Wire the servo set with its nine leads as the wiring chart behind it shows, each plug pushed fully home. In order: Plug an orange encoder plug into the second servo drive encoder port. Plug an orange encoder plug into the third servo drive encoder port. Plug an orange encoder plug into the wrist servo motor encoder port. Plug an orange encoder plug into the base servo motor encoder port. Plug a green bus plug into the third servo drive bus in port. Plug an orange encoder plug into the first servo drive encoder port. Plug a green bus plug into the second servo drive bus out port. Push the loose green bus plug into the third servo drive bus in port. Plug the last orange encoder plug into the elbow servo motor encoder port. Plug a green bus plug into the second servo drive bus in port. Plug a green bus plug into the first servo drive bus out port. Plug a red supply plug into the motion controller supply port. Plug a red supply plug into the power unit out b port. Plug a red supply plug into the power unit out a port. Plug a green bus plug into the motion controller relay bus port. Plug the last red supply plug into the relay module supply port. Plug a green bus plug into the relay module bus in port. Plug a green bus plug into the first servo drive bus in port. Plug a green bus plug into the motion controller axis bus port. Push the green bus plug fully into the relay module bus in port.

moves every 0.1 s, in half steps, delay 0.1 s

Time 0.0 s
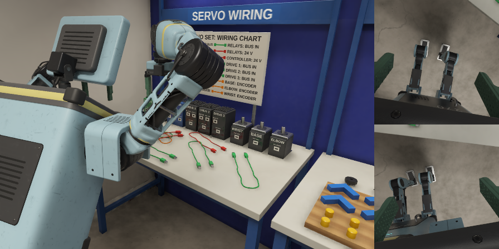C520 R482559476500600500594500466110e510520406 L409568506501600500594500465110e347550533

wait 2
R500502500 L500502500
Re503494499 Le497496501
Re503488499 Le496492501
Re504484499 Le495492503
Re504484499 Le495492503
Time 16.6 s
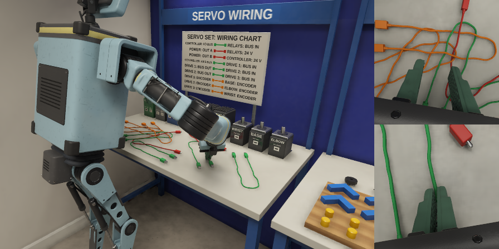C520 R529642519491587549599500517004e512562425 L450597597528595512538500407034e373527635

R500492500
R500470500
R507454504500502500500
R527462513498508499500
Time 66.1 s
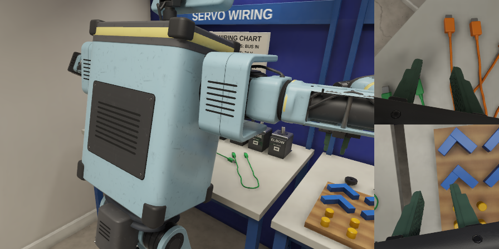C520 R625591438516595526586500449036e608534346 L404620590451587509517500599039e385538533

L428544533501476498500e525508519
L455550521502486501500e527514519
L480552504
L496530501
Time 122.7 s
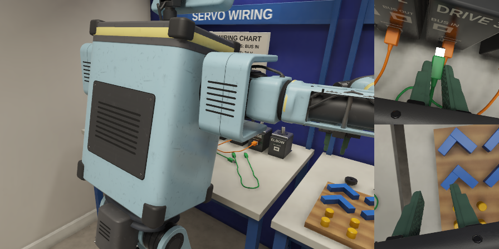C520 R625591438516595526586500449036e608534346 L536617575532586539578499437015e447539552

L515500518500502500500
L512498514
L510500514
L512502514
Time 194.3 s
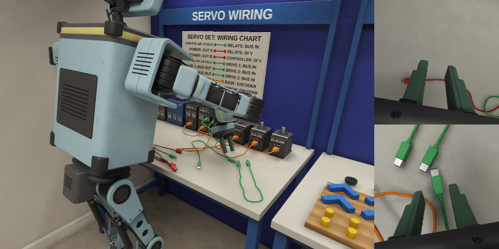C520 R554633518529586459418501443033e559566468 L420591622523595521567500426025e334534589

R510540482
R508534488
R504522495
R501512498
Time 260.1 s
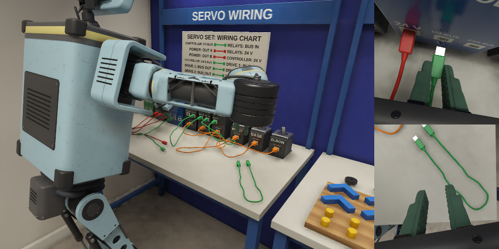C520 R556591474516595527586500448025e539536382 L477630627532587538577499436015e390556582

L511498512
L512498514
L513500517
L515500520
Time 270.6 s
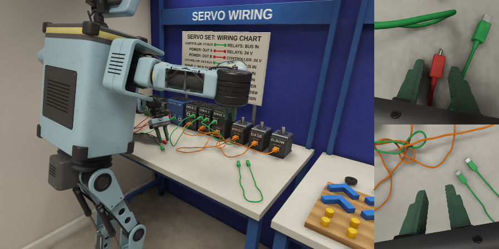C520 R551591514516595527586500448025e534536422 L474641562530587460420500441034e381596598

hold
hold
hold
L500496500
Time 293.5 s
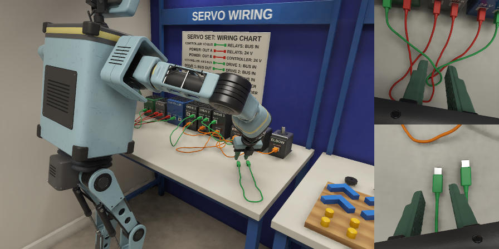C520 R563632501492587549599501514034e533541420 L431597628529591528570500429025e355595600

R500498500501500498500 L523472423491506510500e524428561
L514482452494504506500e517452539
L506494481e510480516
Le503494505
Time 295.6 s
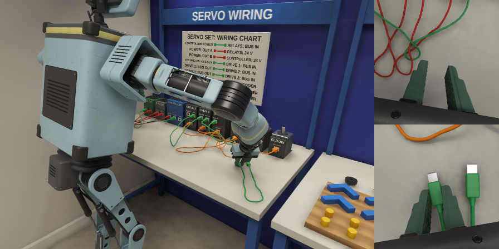C520 R563642505491587548599501516015e535547425 L436591610523595521567500426025e360581613

R500480500
R501458498
R502446494
R501446492
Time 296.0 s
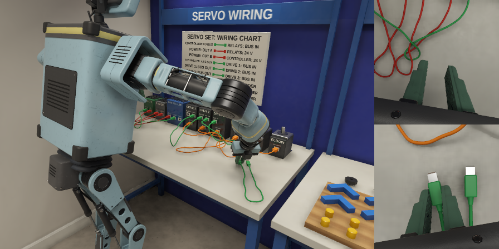C520 R563638505491587548599501516015e535545424 L436591610523595521567500426025e360581613

R499466496
hold
R500500500
hold
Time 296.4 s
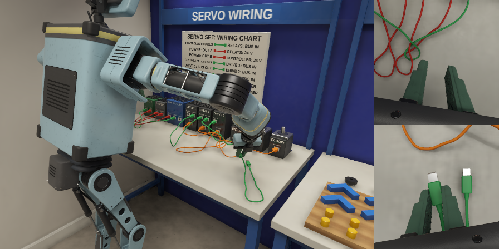C520 R563630504491587548599501516015e533542420 L436591610523595521567500426025e360581613

R497496501
R480482510502504501500
R460464520502508501500
R439446533500512500500
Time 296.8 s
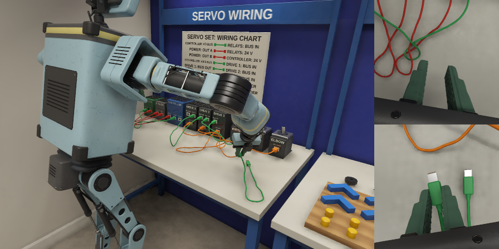C520 R561628505492587549599501515015e533541420 L436591610523595521567500426025e360581613

R424432540500516500500
R418426545500516500500
R418428545499516502500
R417430547499518502500
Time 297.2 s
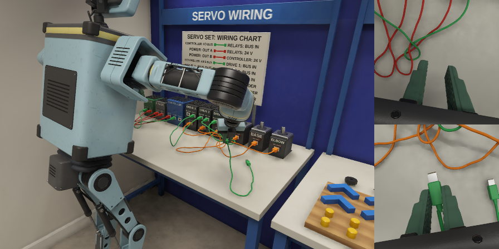C520 R546614512498587550600500504015e530536416 L436591610523595521567500426025e360581613

R416434550501518503500
R415444560501520503500
R417456572499520502500e543530580
R424470583499520502500e550538611
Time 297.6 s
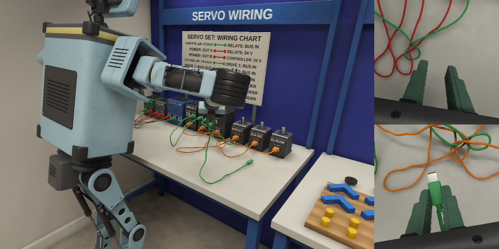C520 R528600524504587550600501490015e533538420 L436591610523595521567500426025e360581613

R428480590500522500500
R429492595500522500500
R430494597500522500500
R434500598500522500500
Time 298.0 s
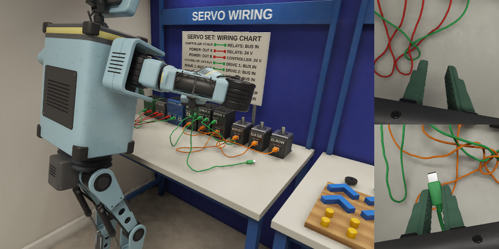C520 R511595543513587548597500474015e543548449 L436591610523595521567500426025e360581613

R438506600500522500500e482534663
R445516602500524500500e468528649
R453526605500524500500e456530635
R462540603500524500500e447532615
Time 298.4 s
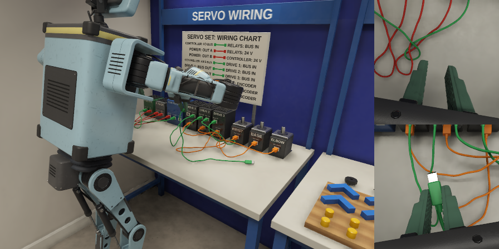C520 R498596565521587545591500458015e540557484 L436591610523595521567500426025e360580613

R471550602500522500500
R480552601502522501500
R485554596502520501500 L500500500
R502550585500514500500
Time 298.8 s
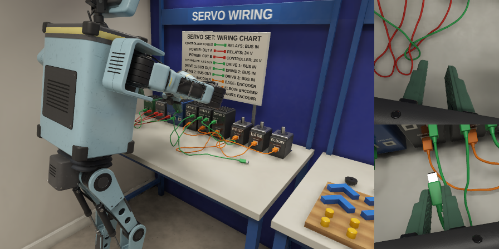C520 R491606588529587541581500442015e527564508 L436591610523595521567500426025e360580613

R517544571500508500500
R529534554502504501500e480502523
R530526537
R521514520
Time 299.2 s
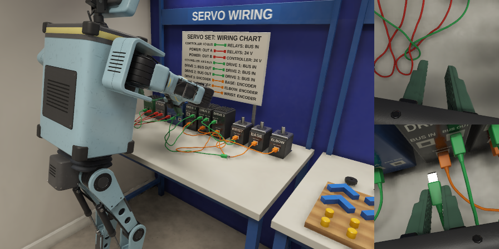C520 R493615604532587538576500435015e518566518 L436591610523595521567500426025e360581613

R508506507
hold
hold
R508504509498498499500
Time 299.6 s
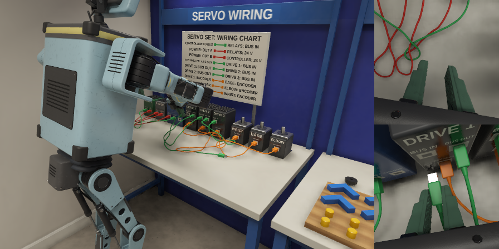C520 R496617606532586539576501436015e517566518 L436591610523595521567500426025e360581613

R513506519496498501500
R514504521
R513502519
R510500514
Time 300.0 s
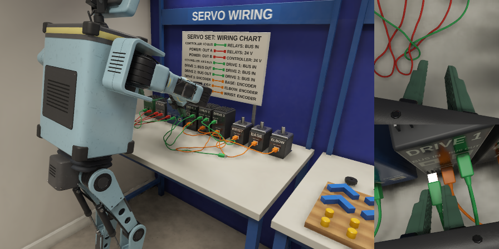C520 R498618610531587537577499436015e516566520 L436591610523595521567500426025e360581613

R511500512
R512500514
R514500515
R515500518
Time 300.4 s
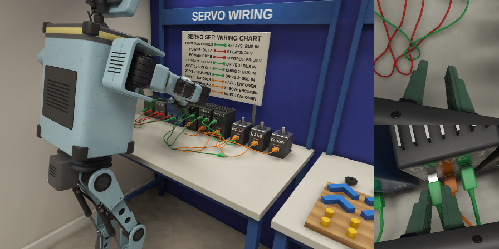C520 R500618613531587537577500436015e514565521 L436591610523595521567500426025e360581613

R517500518
R515502518
hold
R505502504
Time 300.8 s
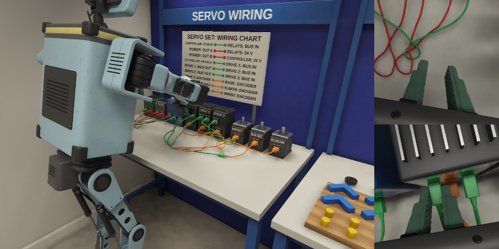C520 R501618614531588536577499436015e513565523 L436591610523595521567500426025e360581613

R501502498
R499500497
hold
hold
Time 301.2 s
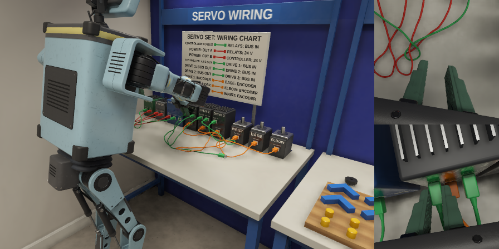C520 R501618614531587537577500436015e514565522 L436591611523595521567500426025e360581613

R499500497500500500515
R499500497500500500510
hold
R500500500
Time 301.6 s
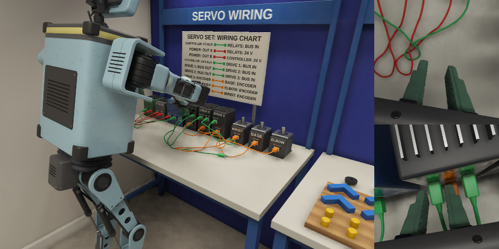C520 R501618614531587538577500436025e514565522 L436591610523595521567500426025e360581613

R497488497 L491500508e486490504
R490464491e513480498 L477500520e460474512
R479440474e521472492 L461500536e433456518
R466428451500502500500e528476486 L447500546e413440516
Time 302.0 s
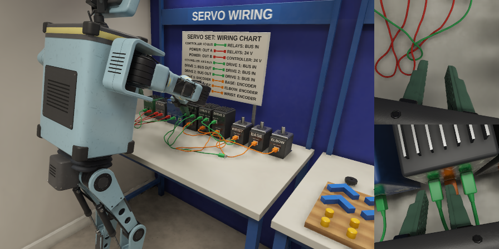C520 R500614613531587538577500436025e515563522 L434591612523595521567500426025e356578615

R478438427500514500509e532486473 L448498544e417444509
R513468403498530499500e540500456 L459500535e439462499
R544502390498542499500e543516440 L476500522
R563522390500548500500e541524433 L492500510499502502500
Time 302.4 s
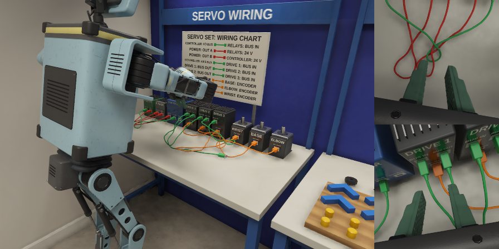C520 R497602598535587534570500429034e523560515 L424591621523595521567500426025e340567616

R568530394500550500500e536526428 L499500502
R569532392498550499500e531524426 L500500500500500500500
R567532392498550499500e527520423
R567534392498550499500e526520420
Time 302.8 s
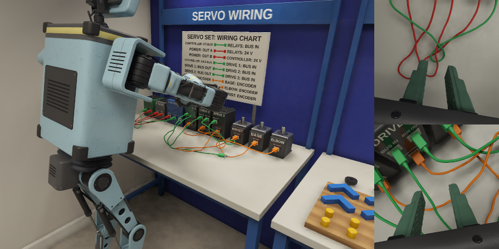C520 R512607575545587520540500408034e531565500 L423591623523595521567500425025e338566616

R567532392501550498500e522516419
R567530393501550498500e519512418
R565530393498550499500e515506416
R563532392498550499500e512502418
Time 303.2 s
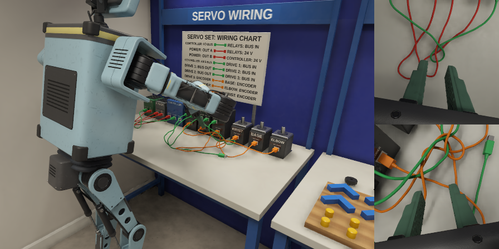C520 R526614551550587503503501400034e536569481 L423591623523595521567500425025e338566616

R559538404499544497500
R551550422501536498500
R538558447500524500500
R523558474
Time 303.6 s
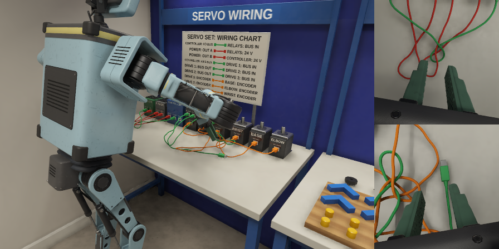C520 R539623530548586486470501405034e538570465 L423591622523595521567500425025e338567616

R509544492500502500500
R503520499
hold
hold
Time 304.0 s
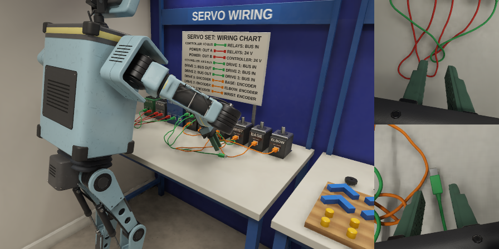C520 R542633527547587484466501406034e536572462 L423591623523595521567500425025e338567616

hold
R508516496509502497500
R515530492517502493500
R515536492513502494500
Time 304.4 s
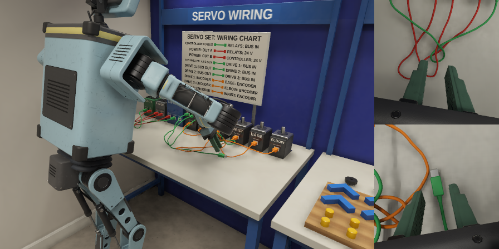C520 R544635526549586487465506407034e536572460 L423591623523595521567500425025e338566616

R511532497e497502495
R506522502503500499500
R503508503
hold
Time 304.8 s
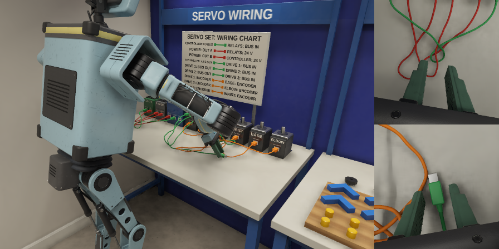C520 R546641526551586491465511407034e535573458 L423591623523595521567500425025e338566616

hold
R500500500500500500466
hold
hold
hold
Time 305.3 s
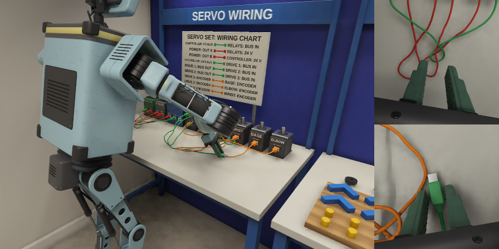C520 R546641526551586491465511407017e535574458 L423591623523595521567500425025e338566616

R500496500
R498478499
R497460501
R495448503
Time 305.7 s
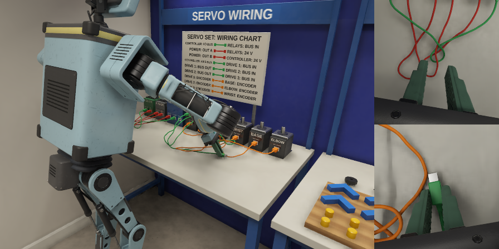C520 R546639526551586491465511407015e536573458 L423591623523595521567500425025e338566616

R492446504
R494466504
R497488501
hold
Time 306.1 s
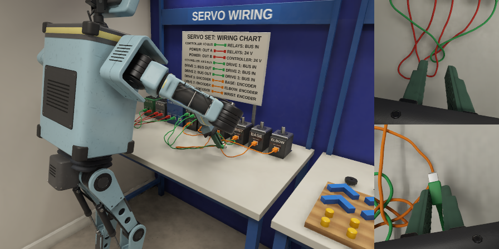C520 R544629527551586491465511407015e537570457 L423591623523595521567500425025e338566616

hold
hold
R476496484500492500500
R451490465497484501500
R426482450497478501500e502486463
